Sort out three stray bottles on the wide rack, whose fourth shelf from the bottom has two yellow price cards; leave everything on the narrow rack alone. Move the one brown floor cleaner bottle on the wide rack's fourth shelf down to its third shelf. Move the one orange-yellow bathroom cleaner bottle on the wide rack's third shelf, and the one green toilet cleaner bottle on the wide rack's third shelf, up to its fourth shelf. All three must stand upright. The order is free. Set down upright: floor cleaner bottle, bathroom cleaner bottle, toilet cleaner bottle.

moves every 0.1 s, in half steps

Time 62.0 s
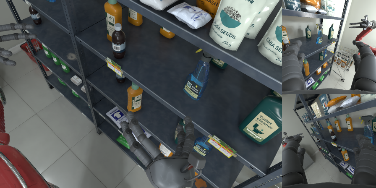C554 R514604308481507598592535515126t518426647i518574647m482574647r482426647e564671245 L409614382599507490491489401126t518574647i518426647m482426647r482574647e346691381

R498498498 L500498498
L502504504500498500500t500496500i500504500m500504500r500496500
L507514514502494502500t500493500i500508500m500508500r500492500
L515528523504492504500t500490500i500510500m500510500r500490500
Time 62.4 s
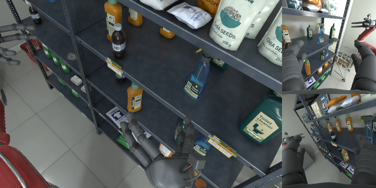C554 R514604308481507598592535515126t518426647i518574647m482574647r482426647e564671245 L411617384599508493494490401120t518568647i518432647m482432647r482568647e346693381

L524540533504488506500t500495501i500507502m500507502r500493502
L533552542504484506500t500483503i500526504m500526504r500474504
L539562550506482506500t500502499i500501499m500501499r500499499
L546564555504480506500t500502498
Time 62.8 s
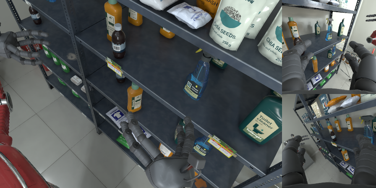C554 R514604308481507598592535515126t518426647i518574647m482574647r482426647e564671245 L419629394599512506506494400099t518560648i518445649m482445649r482555649e350701379

L550564557504480506500t500495500i500508499m500508499r500492499
L554562557504478508500t500501500i500495499m500495499r500505499
L556558557503478510500t500503499i500494499m500494499r500506499
L560558558501476510500
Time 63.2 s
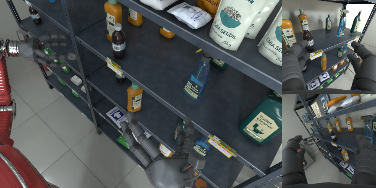C554 R514604308481507598592535515126t518426647i518574647m482574647r482426647e564671245 L431644408596518522523497403107t518562647i518440647m482440647r482560647e353709377

L558554560499476512500
L560552560497474514500e504494506
L560548560495472516500e509484513
L560546560495472516500e513472519
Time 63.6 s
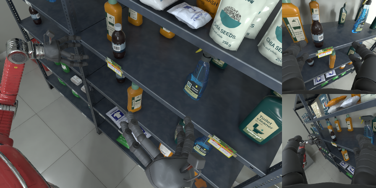C554 R514604308481507598592535515126t518426647i518574647m482574647r482426647e564671245 L445656422587530539542498409110t518563646i518437647m482437647r482563647e354708378

L554540557493470518500e515470523
L543532547491472519500e528468526
L532522536491478515500
L526516526493482512500
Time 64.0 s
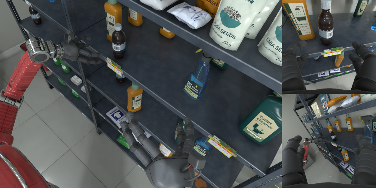C554 R514604308481507598592535515126t518426647i518574647m482574647r482426647e564671245 L454664433574543552558499418110t518563646i518437647m482437647r482563647e360702383

L517510519495486508500
L509502509496492504500
L502498502498496502500
hold
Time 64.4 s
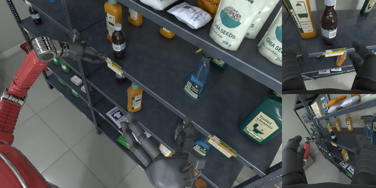C554 R514604308481507598592535515126t518426647i518574647m482574647r482426647e564671245 L455665435569546555562500422110t518563646i518437647m482437647r482563647e363700385

hold
hold
hold
hold
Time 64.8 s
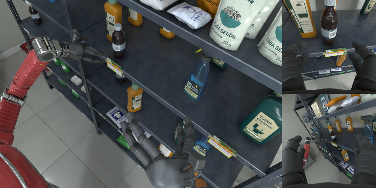C554 R514604308481507598592535515126t518426647i518574647m482574647r482426647e564671245 L455665435569546555562500422110t518563646i518437647m482437647r482563647e364700385

L496496498
hold
L498496498
hold
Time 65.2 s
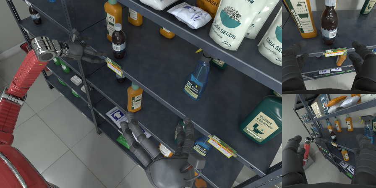C554 R514604308481507598592535515126t518426647i518574647m482574647r482426647e564671245 L455665435569546555562500422110t518563646i518437647m482437647r482563647e363700385

hold
L515500511t500495500i500502500m500502500r500498500
L530504524t500492500i500505500m500505500r500495500
L546510537t500494500i500509500m500509500r500491500
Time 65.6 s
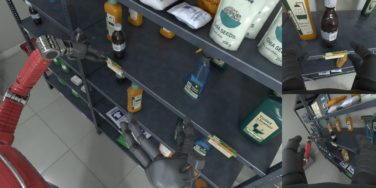C554 R514604308481507598592535515126t518426647i518574647m482574647r482426647e564671245 L460666439570546555562500422100t518557646i518441647m482441647r482559647e367699386

R502498500 L557512546t500494500i500510500m500510500r500490500
L559512548t500494500i500505500m500505500r500495500e561502510
L559510546t500500501i500504500m500504500r500496500e563500510
L551506539t500501500e551496507
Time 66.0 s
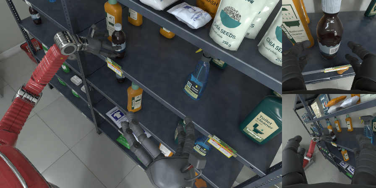C554 R514604309481507598592535515126t518426647i518574647m482574647r482426647e564671245 L473669449569547555562500422089t518553647i518448647m482448647r482552647e379699389

L540504534t500499500e542498503
L528502524t500499500i500503500m500503500r500497500e530496502
L519502513t500492500i500512500m500512500r500488500
L508498505t500499500i500501500m500501500r500499500
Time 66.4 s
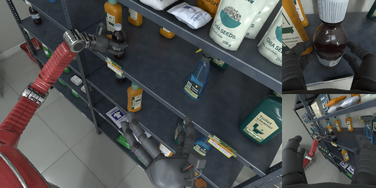C554 R514604309481507598592535515126t518426647i518574647m482574647r482426647e564671245 L479671454569547555562500422077t518549647i518455647m482455647r482545647e387698389

Lt500499500i500496500m500496500r500504500
Lt500502500i500494500m500494500r500506500
hold
Lt500498500i500502500m500502500r500498500
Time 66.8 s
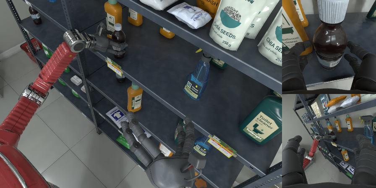C554 R514604309481507598592535515126t518426647i518574647m482574647r482426647e564671245 L479670454569546555562500422084t518550647i518450647m482450647r482550647e387698389

L500498500t500494500i500506500m500506500r500494500
Lt500491500i500509500m500509500r500491500
L500496500t500489500i500511500m500511500r500489500
Li500511500m500511500r500489500
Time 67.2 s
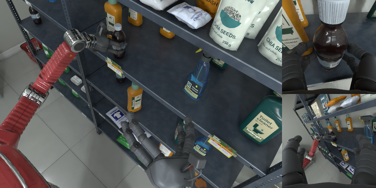C554 R514604309481507598592535515126t518426647i518574647m482574647r482426647e564671245 L479670455570546555562500422063t518539647i518460647m482460647r482540647e387698389

Lt500494500i500511500m500511500r500489500
Lt500497500i500510500m500500499r500501500
Lt500495499i500507499m500509499r500492499
Lt500489498i500514497m500517497r500482497
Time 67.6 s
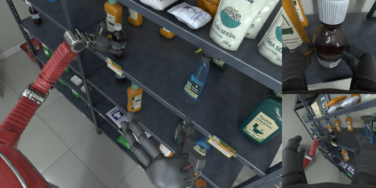C554 R514604309481507598592535515126t518426647i518574647m482574647r482426647e564671245 L479670455569546555562500422056t518537647i518465647m482463647r482539647e387698390

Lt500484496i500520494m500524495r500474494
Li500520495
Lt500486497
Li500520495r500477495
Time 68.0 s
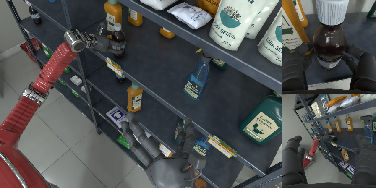C554 R514604309481507598592535515126t518426647i518574647m482574647r482426647e564671245 L480670455569546555562500422053t518535646i518466646m482464646r482537646e387698390

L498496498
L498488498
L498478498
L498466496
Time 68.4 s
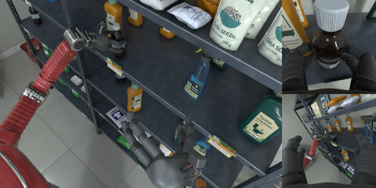C554 R514604309481507598592535515126t518426647i518574647m482574647r482426647e564671245 L479669455569547555562500422050t518534646i518468646m482464647r482537646e388697390

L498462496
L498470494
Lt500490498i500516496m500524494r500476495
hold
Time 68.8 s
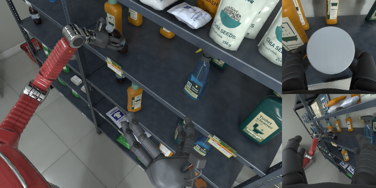C554 R514604309481507598592535515126t518426647i518574647m482574647r482426647e564671245 L480665454569547555562500422041t519529645i518473645m482464646r482537646e389694391

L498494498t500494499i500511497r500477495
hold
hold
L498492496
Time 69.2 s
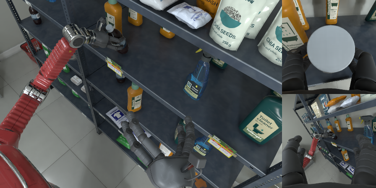C554 R514604309481507598592535515126t518426647i518574647m482574647r482426647e564671245 L480665454569546555562500422041t519530645i518473645m482464646r482537646e389694391

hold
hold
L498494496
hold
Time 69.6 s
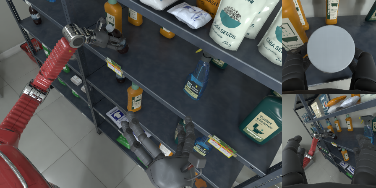C554 R514604309481507598592535515126t518426647i518574647m482574647r482426647e564671245 L480664454569546555562500422041t519530645i518473645m482464646r482537646e389694391

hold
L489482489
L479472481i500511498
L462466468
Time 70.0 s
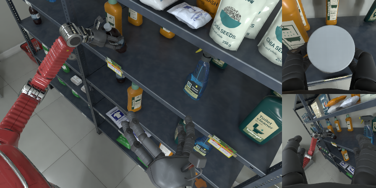C554 R514604309481507598592535515126t518426647i518574647m482574647r482426647e564671245 L477661452569546555562500422041t519530645i518472645m482464646r482537646e387693391

L449468455498500502500e468498500
L438474446
L434484440498500502500
L432498438496500504500
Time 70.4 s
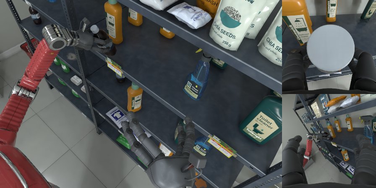C554 R514604309481507598592535515126t518426647i518574647m482574647r482426647e564671245 L463657440569548555563500422041t519530645i518473646m482464646r482537646e377693390

L436512442496500504500e441514486
L449528451496498504500
L464544462494496506500
L478564475494496506500
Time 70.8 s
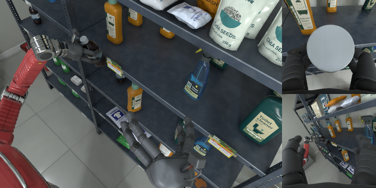C554 R514604309481507598592535515126t518426647i518574647m482574647r482426647e564671245 L453666431565552555564500423041t519530645i518473646m482464646r482537646e365697387

L489578487494496504500
L498588494494496506500e474544474
L502586498494496506500e487542477
L508588499494496504500
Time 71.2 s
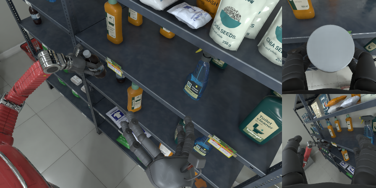C554 R514604309481507598592535515126t518426647i518574647m482574647r482426647e564671245 L453687430562557554566499425041t519530645i518473646m482464646r482537646e359706381

L510586501494494504500
L510586501494494506500
L512584503496494504500e501536478
L512586503496496504500e507538478
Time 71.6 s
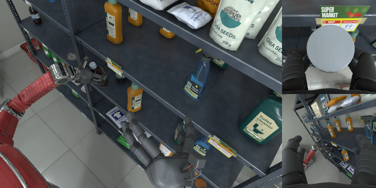C554 R514604309481507598592535515126t518426647i518574647m482574647r482426647e564671245 L456707432557561555570499428041t519530645i518473646m482464646r482537646e357714376

L514586505494496504500
L514584507494494504500
L516584507494494504500
L519580511494496506500
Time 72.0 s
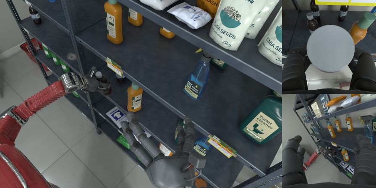C554 R514604309481507598592535515126t518426647i518574647m482574647r482426647e564671245 L460727434553566554572498431041t519530645i518473646m482464646r482537646e360721372

L523582515494496506500e529532486
L527578520494496504500
L530576524494496504500m501524493
L536564534496496504500m501524493
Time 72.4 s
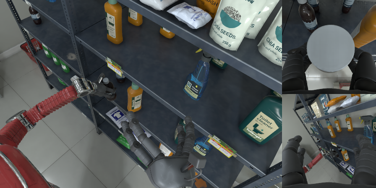C554 R514604309481507598592535515126t518426647i518574647m482574647r482426647e564671245 L467746439549570552574498433041t519530645i518473646m482464646r482537646e368727370

L543556541496498504500t499495499
L547542547496498504500m501522494r501477495
L547530547496498504500m501522494r501477495
L543520543496500502500t500494499i501510498m501523494r501477495
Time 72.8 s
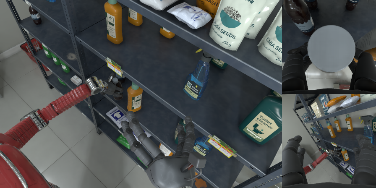C554 R514604309481507598592535515126t518426647i518574647m482574647r482426647e564671245 L477757450545573551575499434041t518530645i518473646m482464646r482537646e382727373

L534516538496500502500i501510498m501524494r501477495e563488510
L524516529496500502500i501510498m501524494r501477495
L517516517498500502500m501523494r501477495
L508512507r501477495
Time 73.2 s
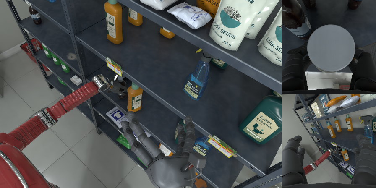C554 R514604309481507598592535515126t518426647i518574647m482574647r482426647e564671245 L482762456544575549575499434041t518530646i518473646m482464646r482537646e393725374

L502506502r501477495
L498502500m501524494r501477495
L498496498m501524494r501477495
Lm501523494r501477495
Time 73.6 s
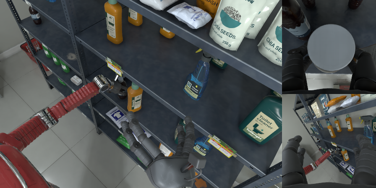C554 R514604309481507598592535515126t518426647i518574647m482574647r482426647e564671245 L483763456544575549575499434041t518530646i518473646m482464646r482537646e394725374

Lm501523494r501477495
Lr501477495
Lm501524494r501477495
L498498498t500497500i500505499m500512498r500488498
Lt500501500i500501500m500501500r500499500
L498500498i500499500m500499500r500501500
hold
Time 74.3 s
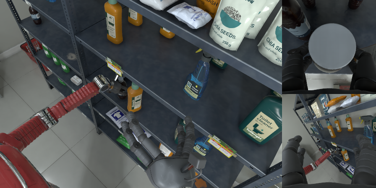C554 R514604308481507598592535515126t518426647i518574647m482574647r482426647e564671245 L483763456544575549575499434045t519532646i518471646m482463646r482540646e394725374

Lt500500499i500499500m500499500
Lt500501500i500499500r500501500
Lt500505500i500495500m500496500r500504500
Lt500511501i500486500m500491500r500508500
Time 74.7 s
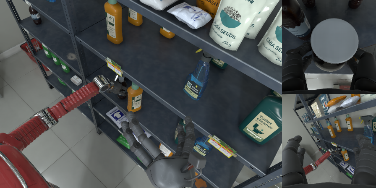C554 R514604309481507598592535515126t518426647i518574647m482574647r482426647e564671245 L483764456544575549575499434052t519536646i518468646m482460646r482542646e394725374

Lt500516500i500483500m500489500r500510500
L500496498t500514500i500485500m500489500r500511500
Lt500510500i500488500m500490500r500510500
Lm500494500r500506500
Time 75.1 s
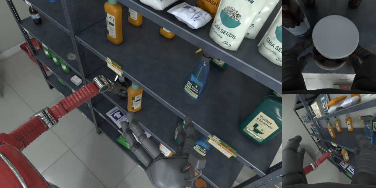C554 R514604309481507598592535515126t518426647i518574647m482574647r482426647e564671245 L483764456544575549575499434087t519552646i518450646m482447647r482555647e394725374

Lm500498500r500502500
Lm500501500r500499500
Lr500498500
L500498500r500497500
hold
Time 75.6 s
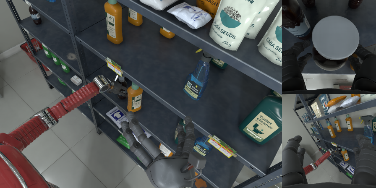C554 R514604309481507598592535515126t518426647i518574647m482574647r482426647e564671245 L483764456544575549575499434090t519553646i518447646m482446647r482554647e394725374

hold
hold
L489496491t500504500i500496500m500497500r500504500
L481494479502500498500t500506500i500493500m500494500r500506500
L470492466504500496500
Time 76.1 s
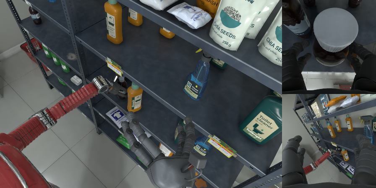C554 R514604309481507598592535515126t518426647i518574647m482574647r482426647e564671245 L481763454544575549575499434097t519557646i518444646m482444647r482556647e391726373

L461492454508502494500r500503500
L456488445511508491500e416528469
L456482437513512487500e407526462
L462476432517516483500
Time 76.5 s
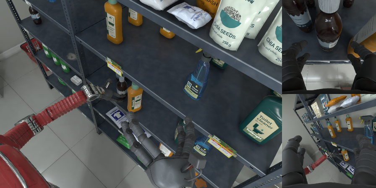C554 R514604309481507598592535515126t518426647i518574647m482574647r482426647e564671245 L472761442552567553572499431102t519559646i518441646m482441647r482559647e373732367

L474470434517520483500
L486468439517522483500
L496468442515526481500
L505470450513526481500
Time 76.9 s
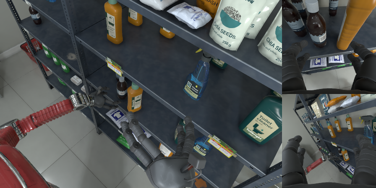C554 R514604308481507598592535515126t518426647i518574647m482574647r482426647e564671245 L469754429569553550559499419102t519559646i518441646m482441647r482559647e356732361

L511470457513526483500
L516474465511524485500
L516480475507518488500
L513484481505514490500
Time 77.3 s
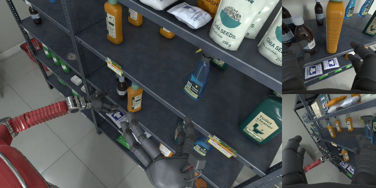C554 R514604308481507598592535515126t518426647i518574647m482574647r482426647e564671245 L472749421582540541545500411102t519559646i518441646m482441647r482559647e350727361

L509488487503512492500
L504492494
hold
L500498498
hold
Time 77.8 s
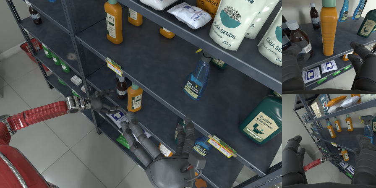C554 R514604308481507598592535515126t518426647i518574647m482574647r482426647e564671245 L474747419585537537540500408102t519559646i518441646m482441647r482559647e349725363

L502498500t500496500i500502500m500501500r500499500
L516500507t500493500i500506500m500505500r500495500
L535504516
L554510525t500497500i500506500m500505500r500495500
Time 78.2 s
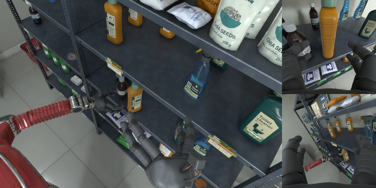C554 R514604308481507598592535515126t518426647i518574647m482574647r482426647e564671245 L479748421585537537540500408091t519553646i518446646m482445647r482555647e353727364

L566512532m500505500r500496500
L570512534
L566510532m500501500r500499500
L560508526t500497500i500508500m500507500r500493500
